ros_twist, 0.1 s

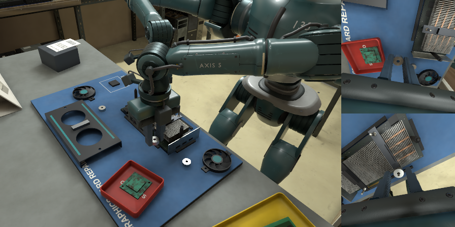R 372 -212 73, 0 0 -100, -37 -93 1, 34. L 528 -52 99, 0 1 -100, -99 16 0, 21. Base. Camera 833 283 544, -57 -53 -63, -71 70 5

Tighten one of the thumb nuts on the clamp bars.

right_twist: {linear: {x: 0.000, y: 0.000, z: 0.000}, angular: {x: 0.03, y: 0.03, z: 2.26}}
right_gripper: {position: 0.034}
left_twist: {linear: {x: 0.000, y: 0.000, z: 0.000}, angular: {x: 0.00, y: 0.00, z: 0.00}}
left_gripper: {position: 0.000}
cmd_vel: {linear: {x: 0.000, y: 0.000}, angular: {z: 0.00}}
